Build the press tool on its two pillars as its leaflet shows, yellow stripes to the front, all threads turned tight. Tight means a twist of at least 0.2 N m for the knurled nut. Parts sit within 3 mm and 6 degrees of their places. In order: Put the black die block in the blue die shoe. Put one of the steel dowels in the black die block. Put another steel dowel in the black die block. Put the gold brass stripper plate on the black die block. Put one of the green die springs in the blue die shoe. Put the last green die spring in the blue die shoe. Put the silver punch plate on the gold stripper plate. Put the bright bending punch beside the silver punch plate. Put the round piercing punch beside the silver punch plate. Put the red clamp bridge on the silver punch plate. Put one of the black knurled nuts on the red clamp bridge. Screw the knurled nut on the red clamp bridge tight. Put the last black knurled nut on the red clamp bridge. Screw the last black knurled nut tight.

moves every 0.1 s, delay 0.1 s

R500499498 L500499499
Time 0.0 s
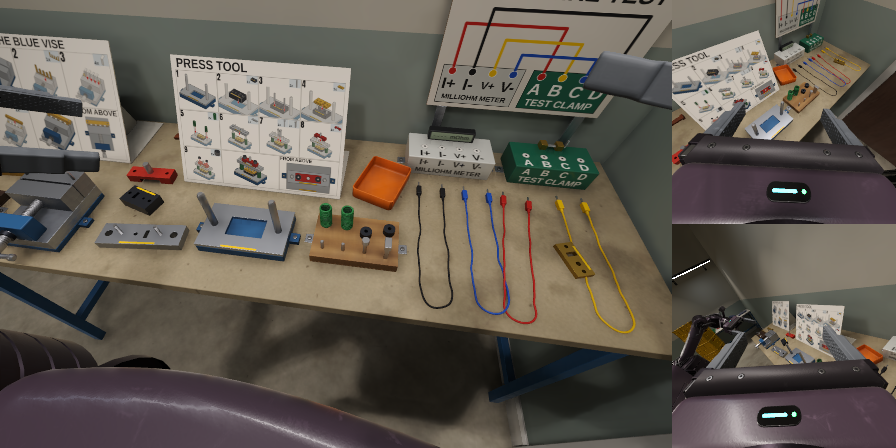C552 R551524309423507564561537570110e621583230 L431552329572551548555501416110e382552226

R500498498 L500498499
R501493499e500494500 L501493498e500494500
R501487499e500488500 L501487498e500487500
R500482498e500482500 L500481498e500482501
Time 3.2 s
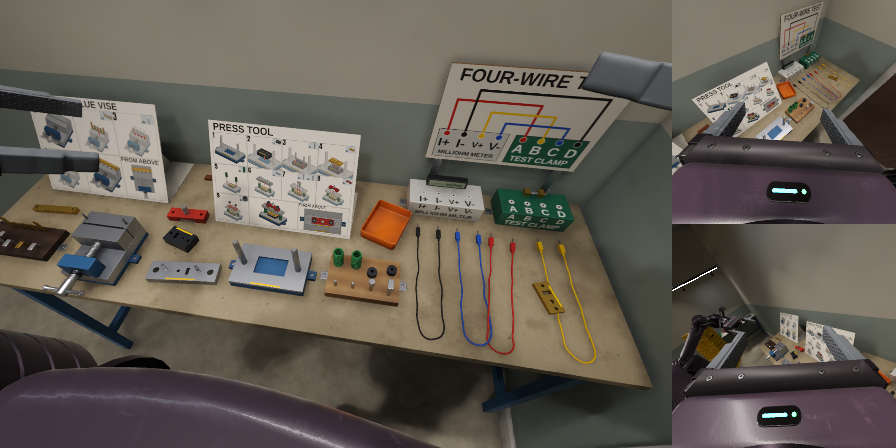C552 R551524309423507564561537570110e621583229 L430551329572551548555501416110e382552227

B498546514
B498551516
B498554516
B498556517
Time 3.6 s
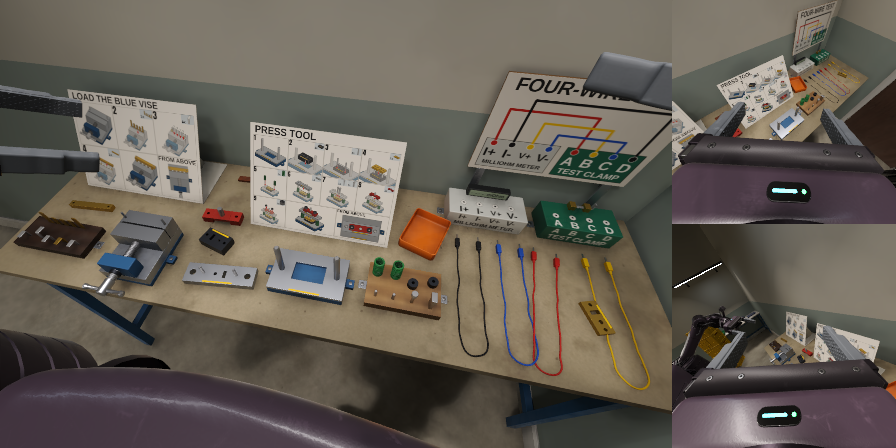C552 R551524309423507564561537570110e624583228 L431552329572551548555501416110e384552226

B497558518
B497557518
B498555517
B498552516
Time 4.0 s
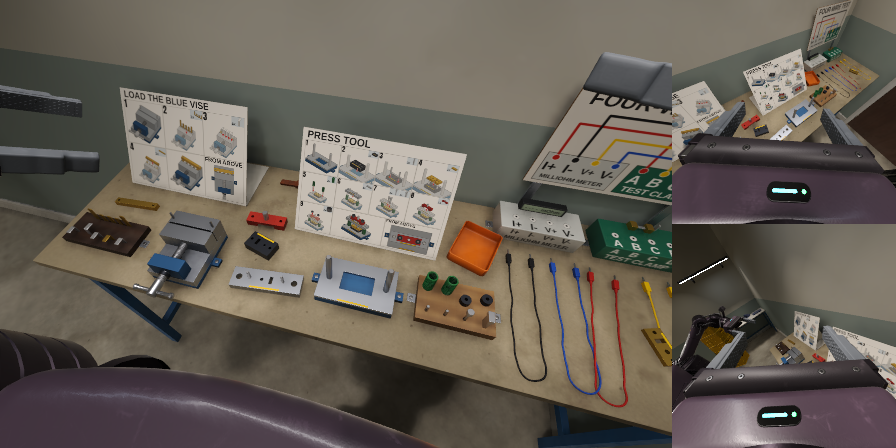C552 R551524309423507564561537570110e624583228 L431552329572551548555501416110e385552226

B498549514
B499543513
B499536511
B499529509
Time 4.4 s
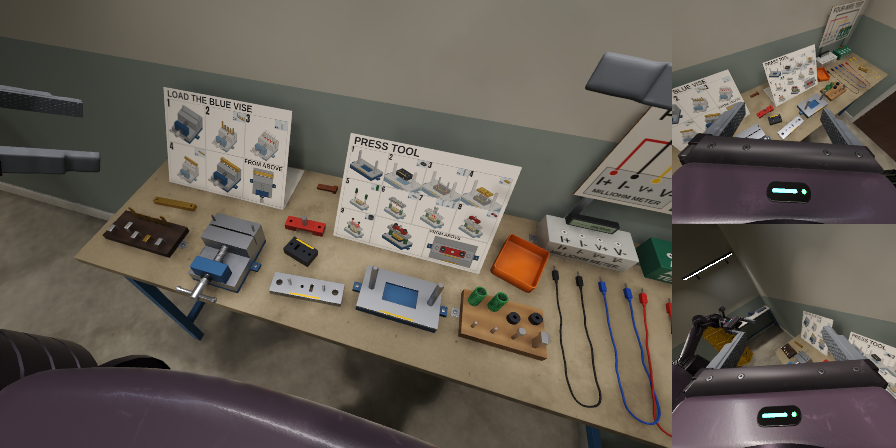C552 R552524309423507564562536570110e624583228 L431552329572551548555501416110e385552226

B499521506
R503499497 B500513504
hold
hold
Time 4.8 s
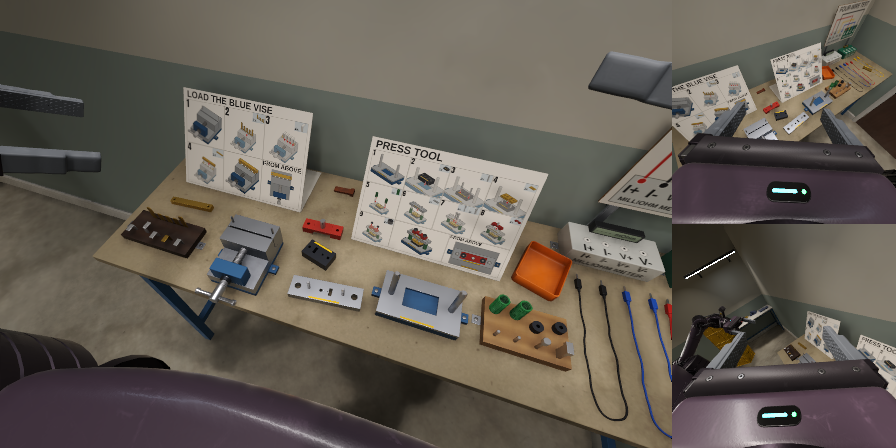C552 R552524309423507564562536570110e623583229 L432552329572551548555501416110e383552226

hold
hold
hold
hold
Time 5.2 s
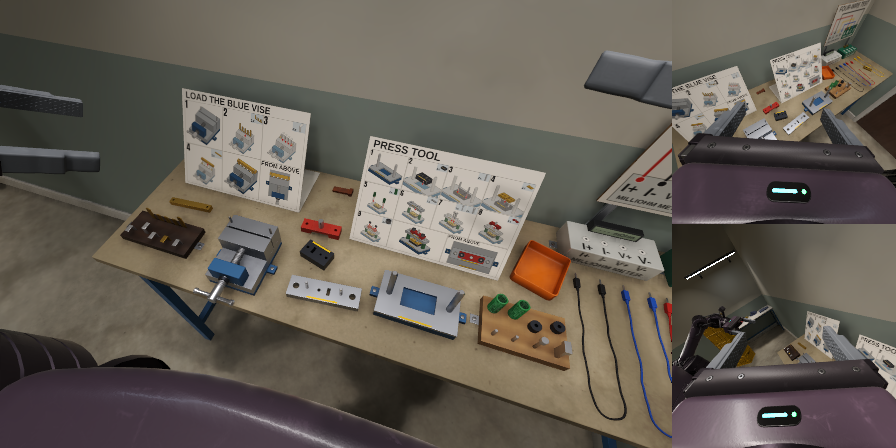C552 R551524309423507564561537570110e620583230 L431552329572551548555501416110e381552226

hold
hold
hold
hold
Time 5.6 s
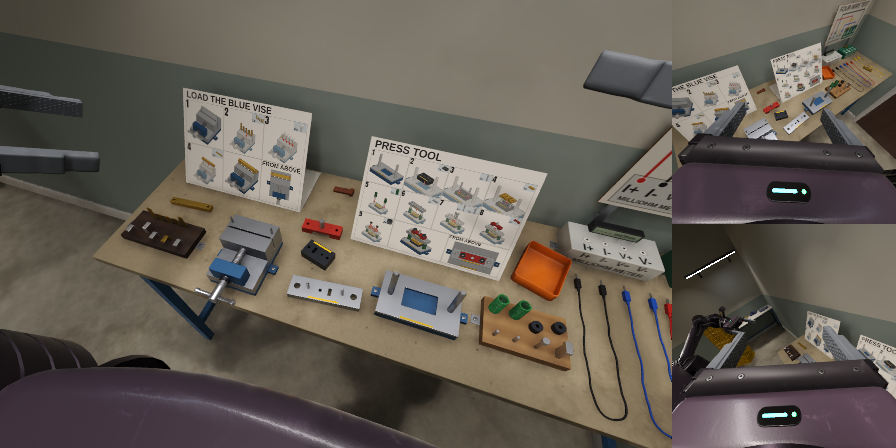C552 R551524309423507564561537570110e622583230 L431552329572551548555501416110e382552226

hold
L501500500499500499500
L501502503497499498500
L502503507495498498500
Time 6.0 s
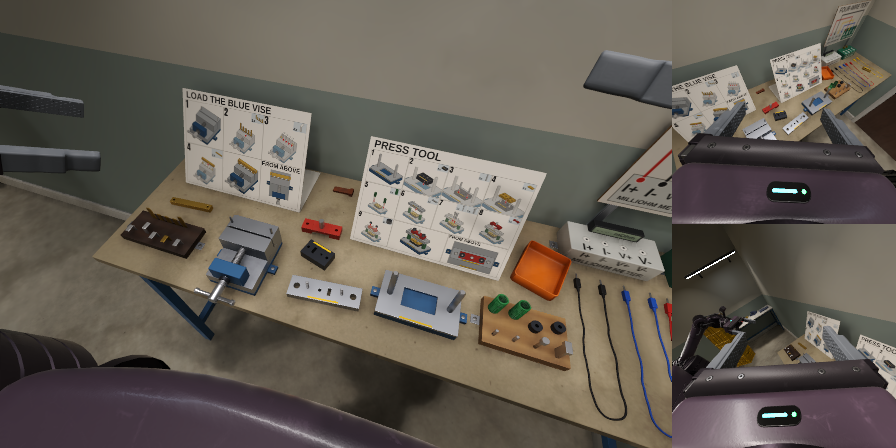C552 R551524309423507564561537570110e621583230 L431552330572551547555499417110e381552227

L504504510493498497500
L506506513491497496500
L507509515489496495500e493498522
L509511517487495494500e493500526
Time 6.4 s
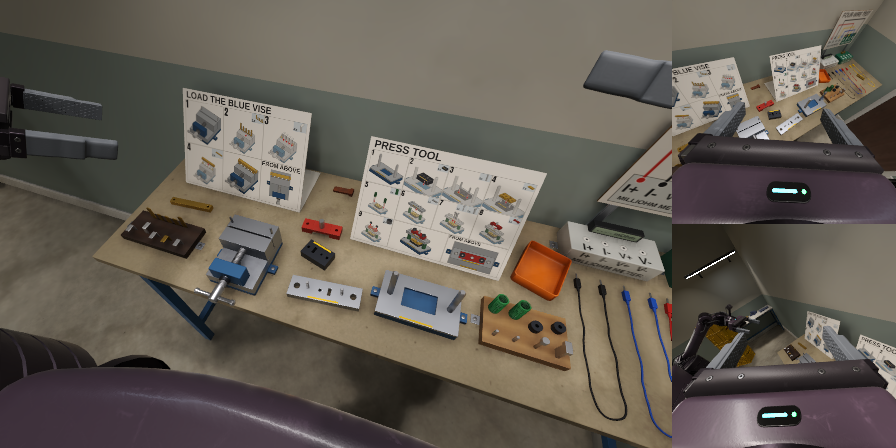C552 R551524309423507564561537570110e621583230 L433555335573552544558486420110e379550232

L511513520485495494500e494496530
L513517522483494495500e495495534
L516521523482493495500e494495535
L518524524480492496500e497495539
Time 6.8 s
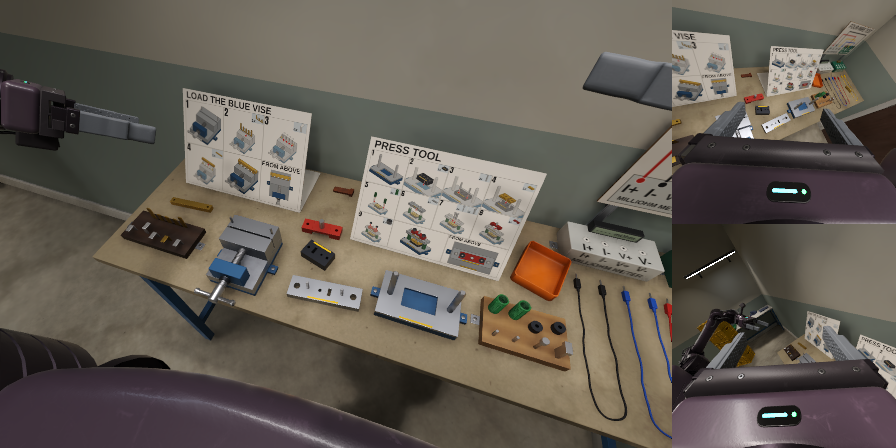C552 R551524309423507564562537570110e621583230 L439562345574556536562462432110e376549246

L521528524478491497500e499495543
L524532524477490498500e502495545
L526536522476489500500e506494546
L527540520476488502500e509496548
